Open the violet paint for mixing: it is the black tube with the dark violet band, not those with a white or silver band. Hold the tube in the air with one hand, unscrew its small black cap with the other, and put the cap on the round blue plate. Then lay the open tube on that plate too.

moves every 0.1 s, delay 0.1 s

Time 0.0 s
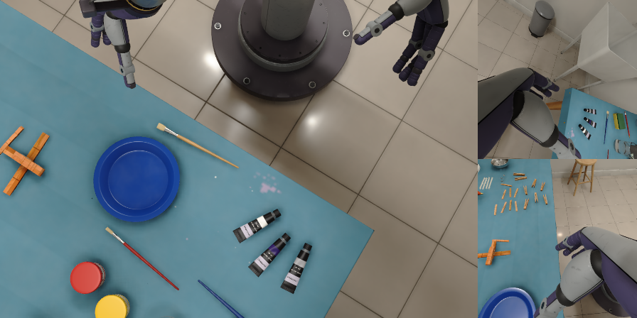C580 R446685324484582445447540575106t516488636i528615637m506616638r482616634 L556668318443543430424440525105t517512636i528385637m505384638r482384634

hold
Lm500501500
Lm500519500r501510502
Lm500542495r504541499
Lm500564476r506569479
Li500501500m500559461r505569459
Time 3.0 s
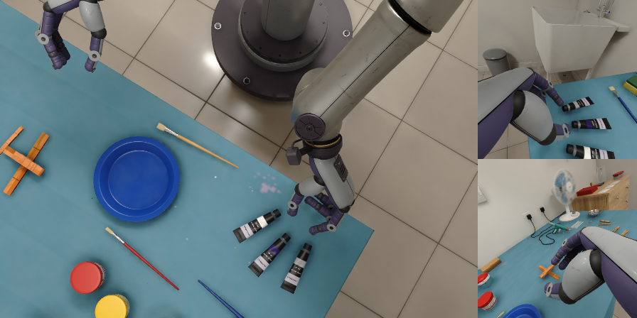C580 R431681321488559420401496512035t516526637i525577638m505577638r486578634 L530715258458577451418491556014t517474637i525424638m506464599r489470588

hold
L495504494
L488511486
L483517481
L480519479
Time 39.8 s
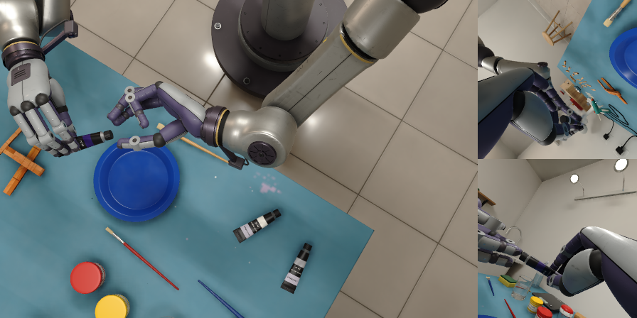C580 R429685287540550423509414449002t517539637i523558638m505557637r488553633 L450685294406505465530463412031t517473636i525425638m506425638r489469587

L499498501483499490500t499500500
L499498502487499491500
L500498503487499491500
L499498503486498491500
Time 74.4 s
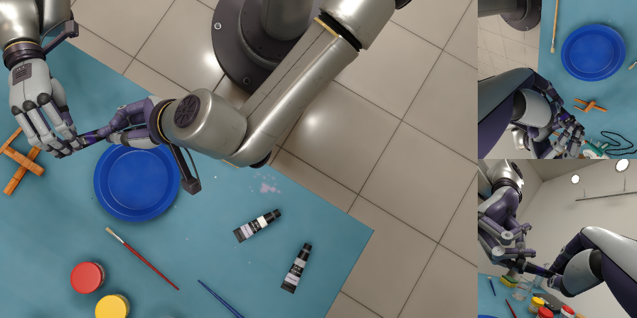C580 R430685287541550424510414449003t515537637i523555637m506558638r488557634 L444684289406531485482418446000t521432626i525423639m505449632r490474590

Lt506528511m500497501
Lt502525508i500495500m500496502
Lt496518503i500500501m500496502
Lt494508501i500502500m500497502
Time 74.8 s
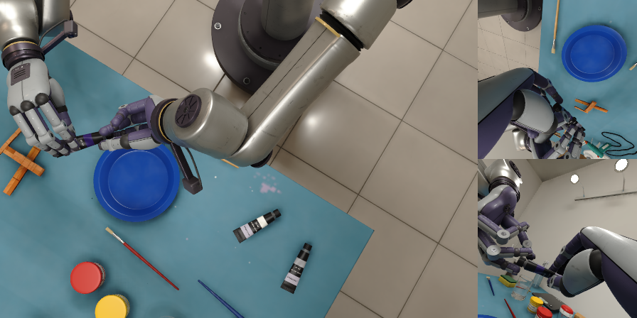C580 R429685287540550423509414449003t516537637i523556637m506557638r488555633 L444684290406531486481418445013t526462638i525418638m505447632r490474590

Lt495502500i500503500m500499502
Lt498498500i500502500m500501502
Lt500498499m500503500
Lt500498499m500503499
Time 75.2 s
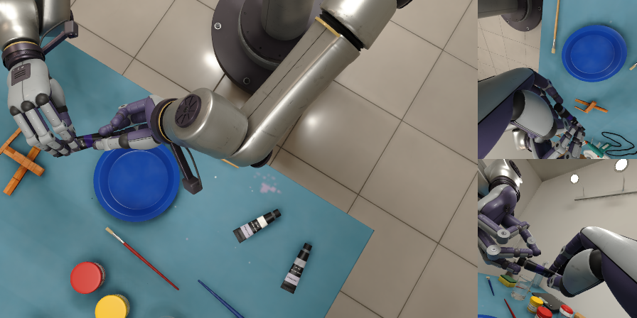C580 R429685287540550423509414449003t516537637i523556637m506557638r488554632 L444684290406531486481418445016t521466638i525420638m505447634r490474590

Lm500503497
Lt500499500m500500498
Lm500497499
L501500500m500495500
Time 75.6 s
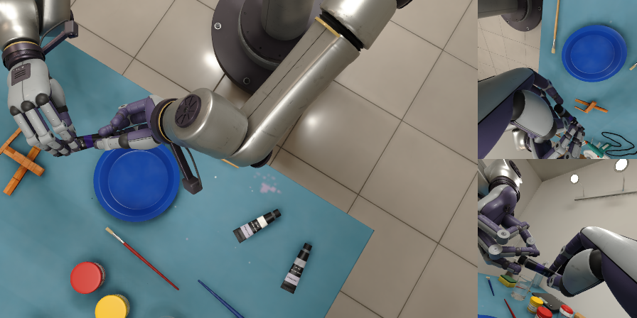C580 R429685287540550423509414449003t516538637i523557638m505557637r488554632 L444684290406531486481418445013t521465637i525421638m506450631r490474590

L505499501m500494502
L509498502m500495503
L510497502m500499503
L509498502m500502501
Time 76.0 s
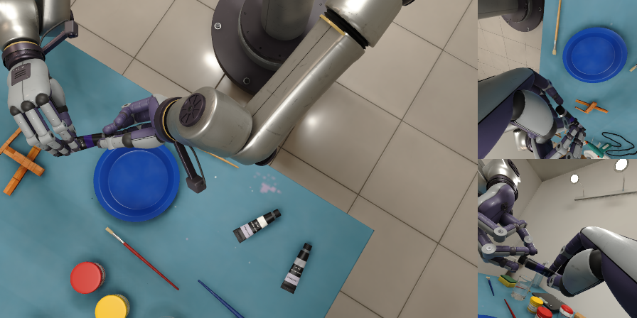C580 R429685287540550423509414449003t517538637i523557638m506557637r488553632 L447683290406531486481418445016t521464637i525421638m505444633r490474590

Lt500501500m500504499
L502500500
hold
Lt500501500
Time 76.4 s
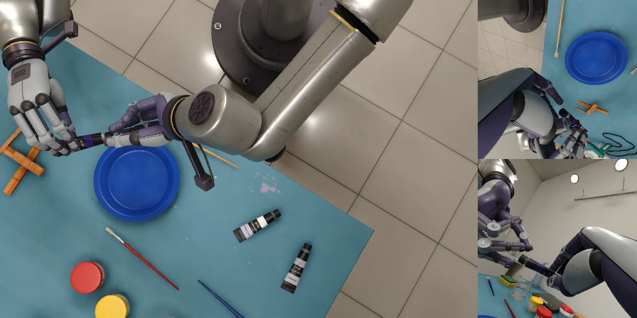C580 R429685287540550423509414449003t517538637i523557638m506557637r488553632 L449683291406531486481418445015t521465637i525421638m505447633r490474590

Li499506500m500495504
hold
hold
hold
hold
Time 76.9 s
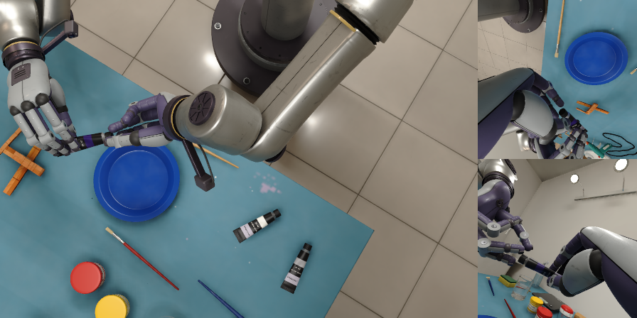C580 R429685287540550423509414449003t517538637i523557638m506557637r488553632 L449683291406531486481418445015t521466637i524427638m506443637r490474590

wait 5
L494503502
L489506504
L490504501
L493500496
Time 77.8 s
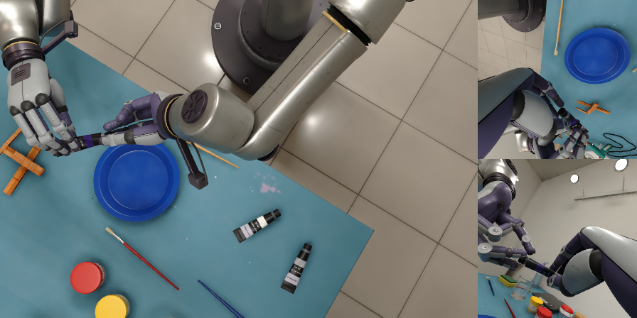C580 R429685287540550423509414449003t517538637i523557638m506557637r488553632 L445684291406531486481418445015t521466637i524427638m505443637r490474590

Ri499484493r500496498
hold
Lm500499499
hold
Lt503493500m500501498
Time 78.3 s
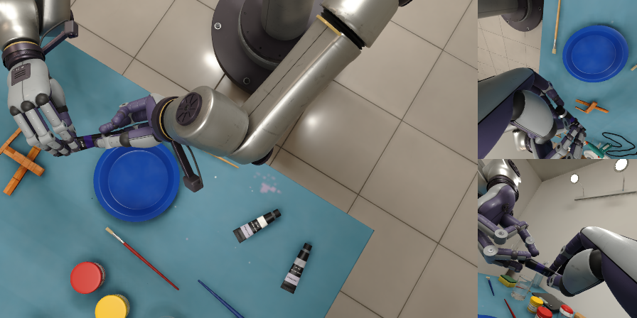C580 R429685287540550423509414449003t517538637i523558638m505557638r488553632 L445684291406531486481418445015t521466637i524427638m505442636r490474590

Lt504482496m500502499
Lt504481495
Lt503482494
L500500500t503479491
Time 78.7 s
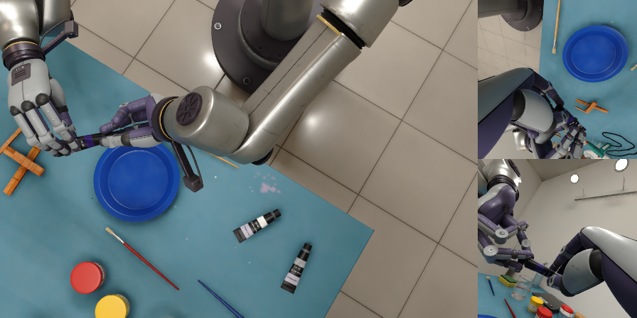C580 R429685287540550423509414449003t517538637i523557638m506557638r488554632 L444684290406531486482418446001t525451634i525425639m506444635r490474590

Lt502478489i500503498
Lt501478487i500505498
Lt502479487i499509498m500501500
Lt502481490i499511498
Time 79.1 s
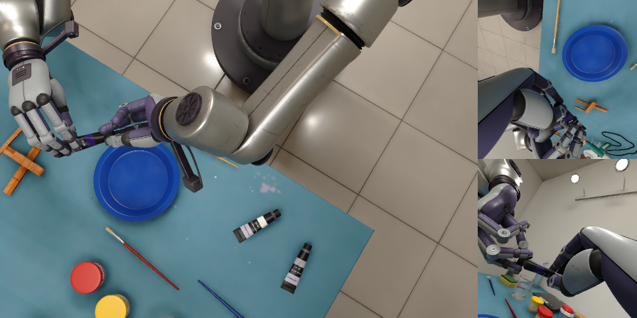C580 R430686287540550423509414449003t516538637i523557638m506558638r488556633 L444684290406531486482418446000t527442631i525420638m506444635r490474590

Lt501485493m500501501
Lt501488496
Lt500492497
Lt500495498
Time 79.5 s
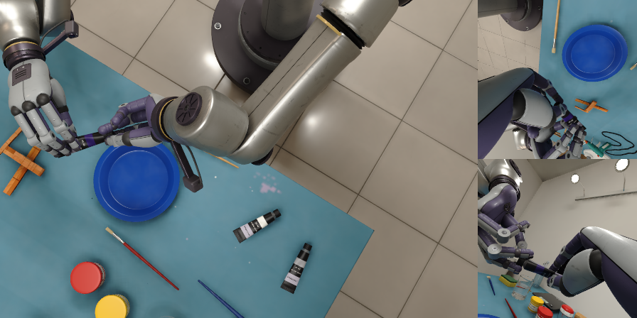C580 R429686287540550423509414449003t516538637i523557638m506558638r488556633 L444684290406531486482418446000t527442632i525420639m506445636r490474590

Lt499498498i499510498m500499499
Lt500500498i500505500m500496499
Lt500500498i500504501m500495500
Lt500499497m500493501
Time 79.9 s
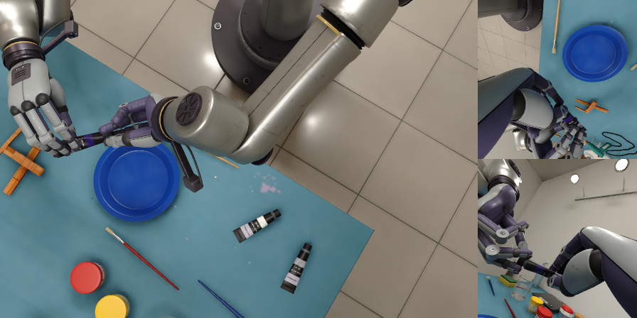C580 R429685287540550423509414449003t516538637i523557638m505558638r488556633 L444684291406531486481418445000t527446632i525422639m505444634r490474590

Lt501497497i500504500m500494503
Lt501494497i500504500m500497503
Lt501491497m500502501
hold
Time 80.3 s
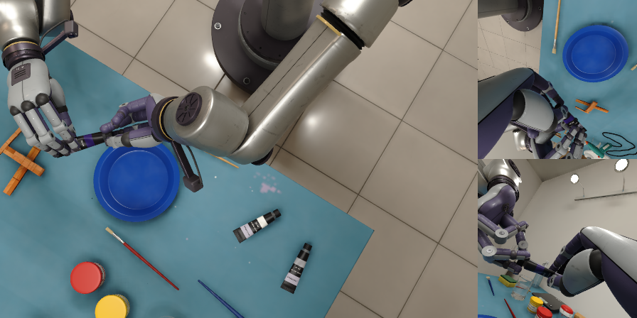C580 R429685287540550423509414449003t516538637i523557638m506558638r488556633 L445684291406531486481418445000t528445631i525423640m506442636r490474590

Rt504527489i499485493r501493496 Lt497497500m500503499
Lt494497500m500503499
Lt492496500
Li500504500m500502500
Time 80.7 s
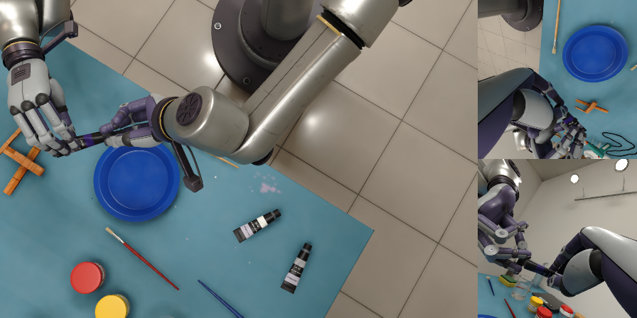C580 R429685287540550423509414449003t516538637i523557638m506558638r488555632 L445684290406531486481418445000t526446633i525423640m506446635r490474590

Lt497494498
L499500500501500500500t499494497m500498501
L499500497507499502500t501494496m500496502
L499499495513499504500
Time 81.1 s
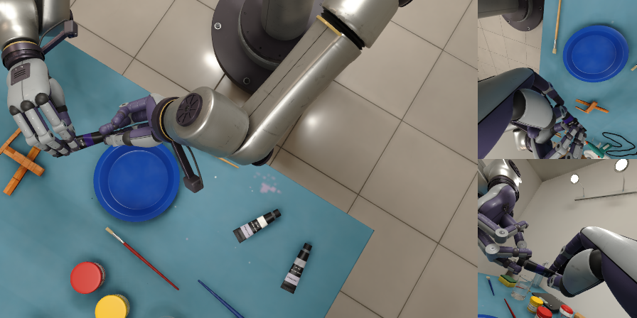C580 R429685287540550423509414449003t516538637i523557638m506558638r488556632 L445684290406531486482420442000t526444633i525422641m506446635r490474590

L500499496510499503500
Lt499499499m500498500
Lt498499499m500497501
Lt497499499m500496501
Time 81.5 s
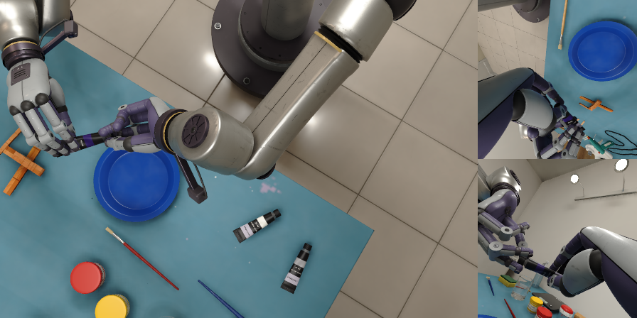C580 R429685287540550423509414449003t516538637i523557638m506558638r488555632 L445683289405529488485426435000t526444632i525421641m505445634r490474590

L499500500501500501500t499499500m500495502
L499500499505500502500t500498500m500494503
L500501499509499503500i500505500m500493504
L500502499511499503500
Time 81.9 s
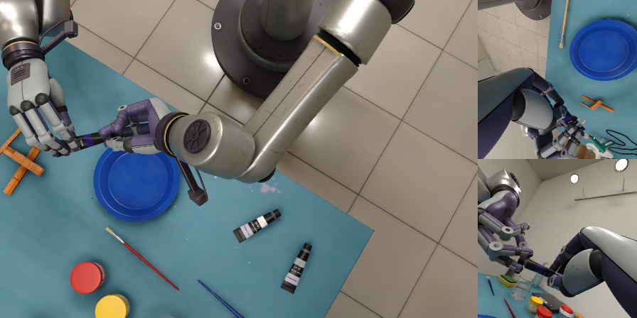C580 R429685287540550423509414449003t516538637i523557638m505558638r488555632 L445684289405528490487430430000t526444632i525421641m505444635r490474590

L500501499510499503500
L499501499506499502500
hold
hold
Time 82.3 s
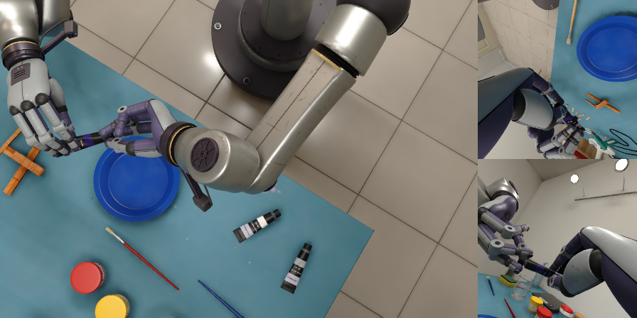C580 R429685287540550423509414449003t516538637i523557638m505558638r488555632 L445684289404527491489437423000t526444632i525420642m506443636r490474590

L500501498505500502500
L500501497509499503500
L500502497511499503500
Rt505526490m500498499r501494497 L499501498510499503500
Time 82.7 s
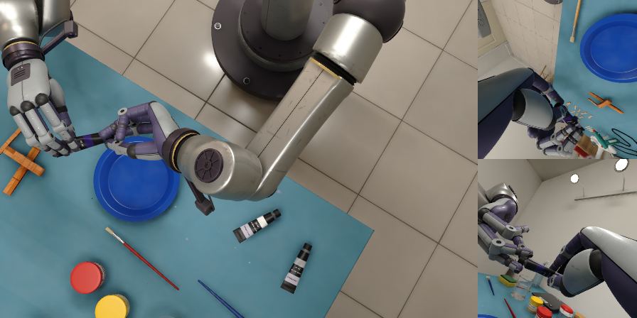C580 R429685287540550423509414449003t516538637i523557638m506558638r488555632 L445684288403525493492445417000t526444632i525420642m506442636r490474590

L499502498507499503500
hold
hold
hold
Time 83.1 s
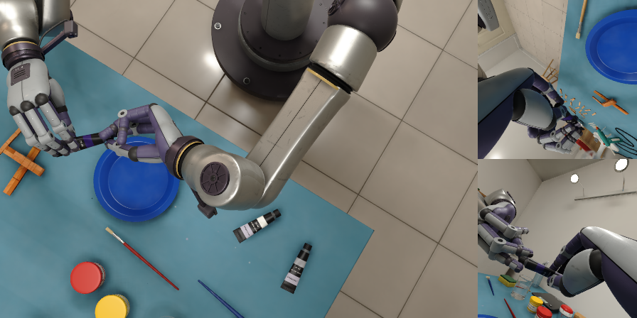C580 R429685287540550423509414449003t516538637i523557638m506558638r488555632 L445684288403523494493450414000t526444632i525420642m506442636r490474590

L499501499504499501500
L499502499508499502500
L499502499507499502500
hold
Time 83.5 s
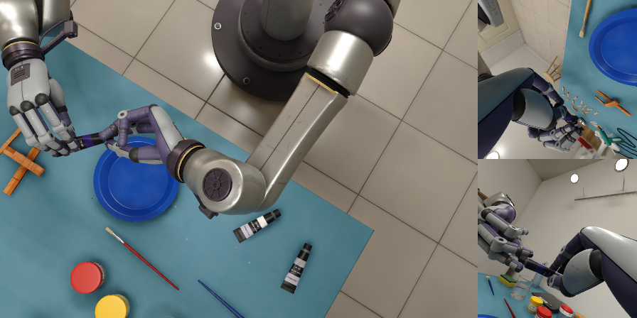C580 R429685287540550423509414449003t516538637i523557638m506558638r488555632 L445684288402521495495457410000t525444633i525420642m505441636r490474590

hold
hold
Lt501491494i500504499m500502500
Lt501488492i499506499m500503500
Lt501486490m500503500
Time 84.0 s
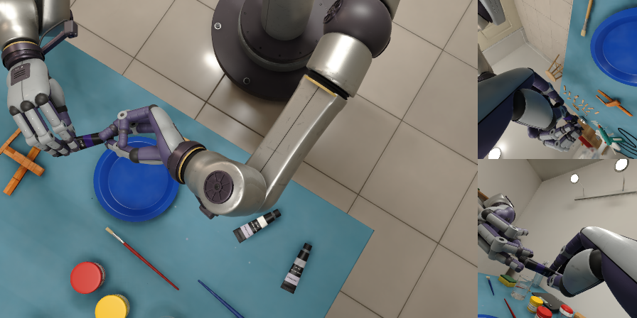C580 R429685287540550423509414449003t517538637i523557638m506558638r488555632 L445684288402521495495458410000t526443631i525420641m505442637r490474590

Lt501486491m500502500
Lm500501500
Lt501489495m500499499
Lt500490497m500497500
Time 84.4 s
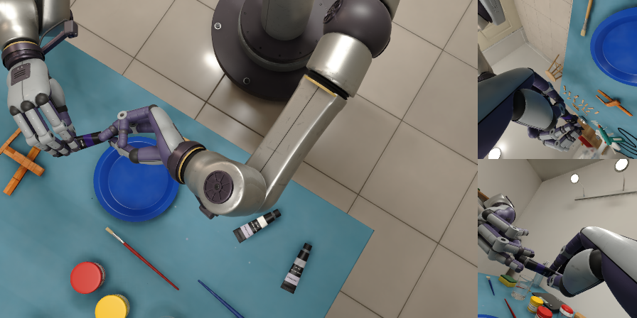C580 R429685287540550423509414449003t517538637i523557638m505558638r488555632 L445684288402521495495457410000t527438628i525419641m506444636r490474590

hold
hold
hold
L499501497507499502500
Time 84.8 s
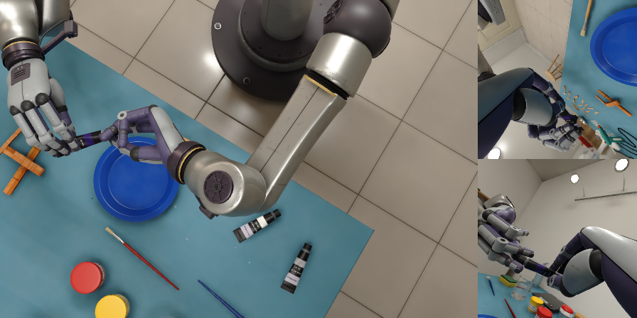C580 R429685287540550423509414449003t516538637i523557638m505558638r488556632 L445684288402521495495457410000t528434628i525418642m506444635r490474590

L499501496512498504500
L500502498510499503500
hold
L499501499
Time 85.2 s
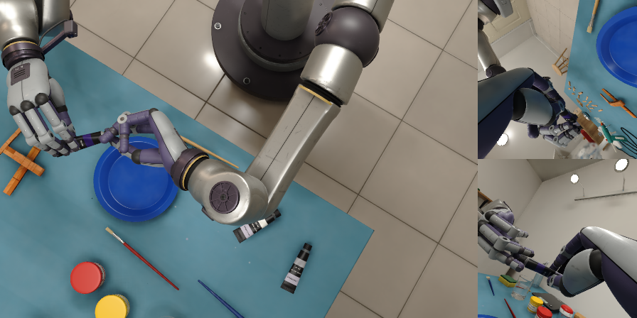C580 R429685287540550423509414449003t517538637i523557638m505558638r488555632 L445685287402519496498469405000t528434628i525417642m505443636r490474590

hold
hold
R503500502 L501500500502500501500
R505500503 L503501502504499501500
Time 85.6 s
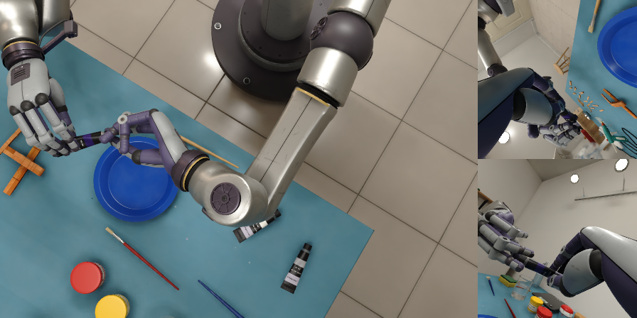C580 R429685287540550423509414449003t517538637i523558638m506558638r488555632 L445685287402518496498469405000t528434628i525417642m506443636r490474590

R506500504 L505502503505499501500
R507499504 L506501504505499502500
R506500503 L505503504505499502500
R506499504 L505501504505499501500
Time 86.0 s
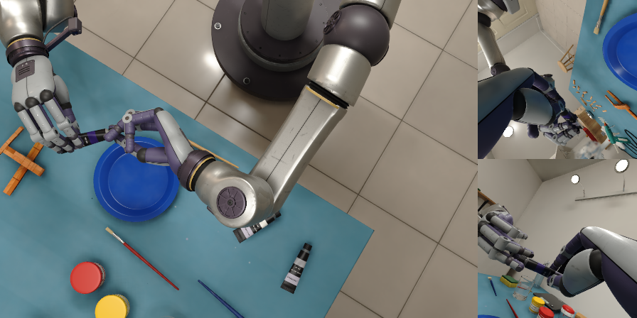C580 R431685289540550423509414449003t517538637i523558638m505558638r488555632 L448685288401516497499476403000t528434628i525417642m506443636r490474590

R506500504 L504501504506499501500
R506499504 L504501504505499501500
L502501502503500501500
hold
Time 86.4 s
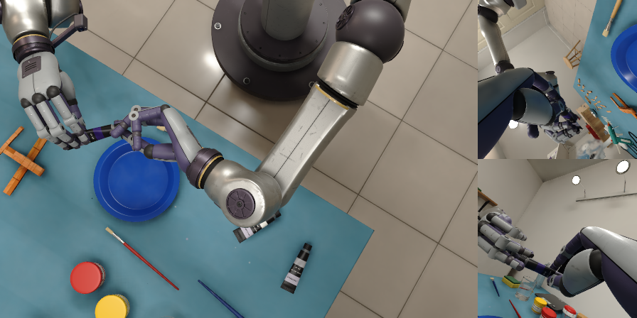C580 R434685290540550423509414449003t517538637i523558638m506558638r488556632 L450685290401515497501483401000t528434628i525417642m506443635r490474590

L499501500
hold
Lt496511502m500498502
Lt494510502i500495499m500493502
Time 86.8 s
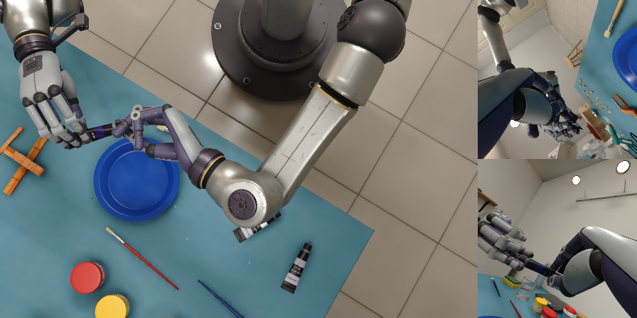C580 R434685290540550423509414449003t517538637i523558638m505558638r488555632 L450685290401515497500483401000t529433628i525417642m506444635r490474590

Lt495511502i499508499m500495500
Lt497510503i499507499
Lt501500501i499507500m500495500
Lt502495499m500495499
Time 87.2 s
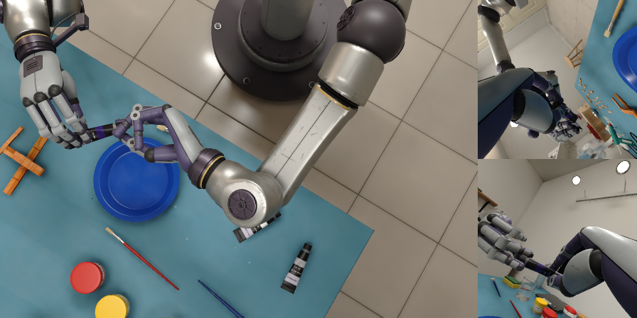C580 R434685290540550423509414449003t517538637i523558638m505558638r488555632 L450685290401515497500483401000t523447631i525418641m506444633r490474590

Lt503492498i500504499m500494500
Lm500492503
Lm500489505
hold
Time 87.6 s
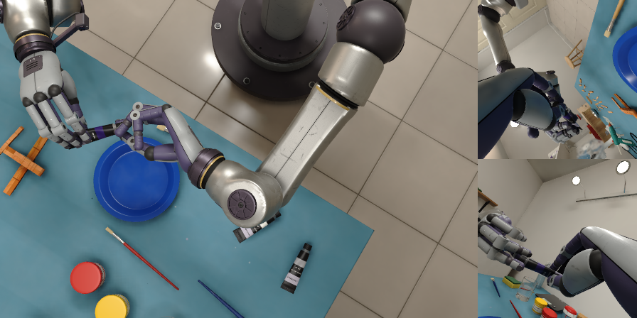C580 R434685290540550423509414449003t517538637i523558638m505558638r488555632 L450685290401515497500483401000t526440629i525418641m505441631r490474590

Lm500489505
Li500505499m500489505
hold
Li500505499m500489505
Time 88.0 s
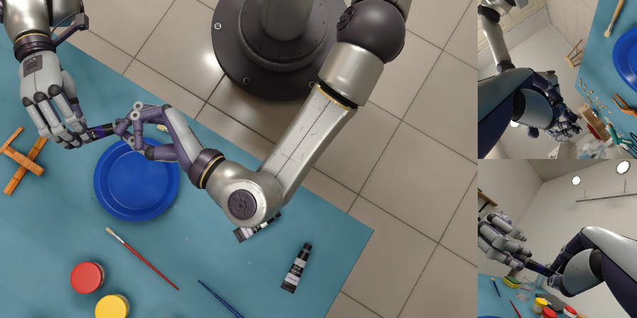C580 R434685290540550423509414449003t517538637i523557638m506558638r488555632 L450685290401515497500483401000t526439629i525415641m506439632r490474590

L499501500501499500500
L499502500507499502500m500489505
L500503500513499504500
L500503500510499503500m500489504
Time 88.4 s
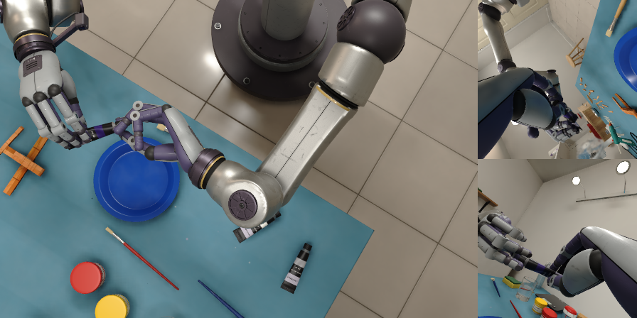C580 R434685290540550423509414449003t516538637i523557638m506558638r488556633 L450686290401513497501490400000t526439629i526414640m505437633r490474590

Lm500489504
L499500500m500489504
Lm500489504
L499501500502500501500
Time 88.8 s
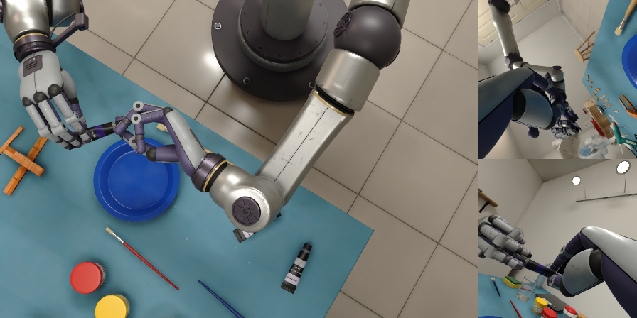C580 R434685290541550423509414449003t516538637i523557638m505558638r488556633 L450686290401512497502496400000t526439629i526413640m505436634r490474590

L500503498508499502500m500489504
Rt504526490i499485493m500497498 L500504496513498504500
L500503497509499503500m500489504
Lm500489504
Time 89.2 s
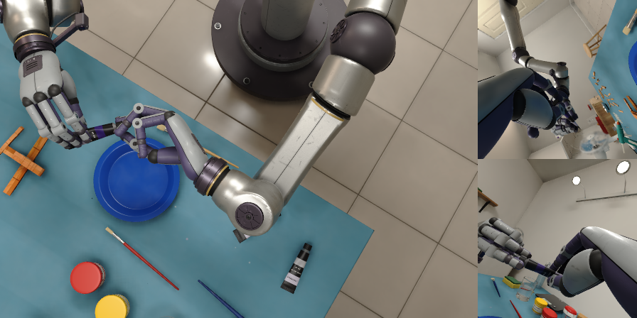C580 R434685290540550423509414449003t516538637i523557638m505558637r488556632 L450687289400508498503509401000t526439629i526412640m506434634r490474590

Lm500489504
Lm500489504
L499501500502499501500
L499502500508499502500
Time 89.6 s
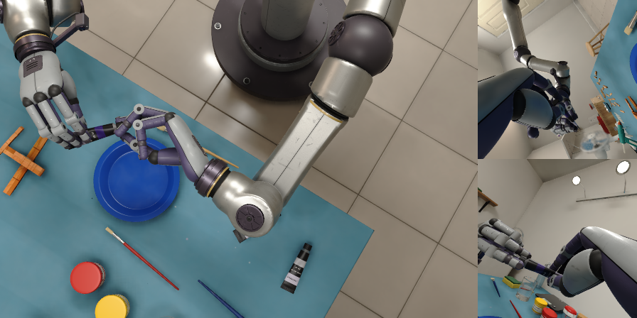C580 R434685290540550423509414449003t516538637i523557638m505558637r488556632 L450687288400508497503511401000t526439629i526412640m505433634r490474590

L499504500513498503500
L499503500510498503500
hold
hold
